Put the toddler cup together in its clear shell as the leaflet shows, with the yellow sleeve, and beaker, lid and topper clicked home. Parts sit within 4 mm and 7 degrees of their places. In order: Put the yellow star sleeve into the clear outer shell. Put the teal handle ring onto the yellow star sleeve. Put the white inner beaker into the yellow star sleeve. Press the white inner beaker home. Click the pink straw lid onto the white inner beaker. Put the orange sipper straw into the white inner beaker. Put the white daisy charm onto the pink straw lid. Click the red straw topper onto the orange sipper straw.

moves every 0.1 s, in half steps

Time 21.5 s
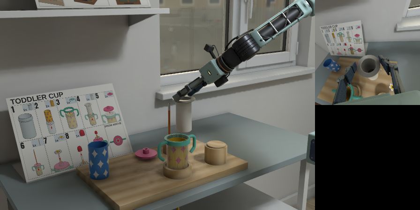C515 R523576567436563544556500583080e644491556

R481450409e469454466
R481450412e468456464
R481450409e468458461
R481452409
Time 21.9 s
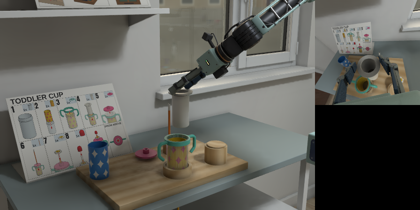C515 R519565547436563544557500582080e637481548

R481456412
R484484427
R488512444
R491530472
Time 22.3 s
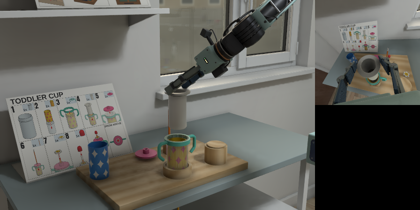C515 R516563533436563544556500583080e628476541

R497534490
R500522500e489516516
hold
hold
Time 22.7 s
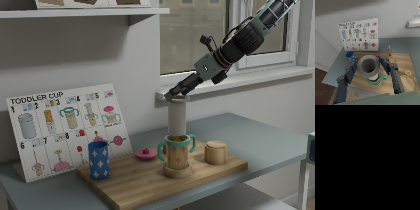C515 R516567533436563544556500583080e624479543

hold
R501512502
R502526503
R501532502
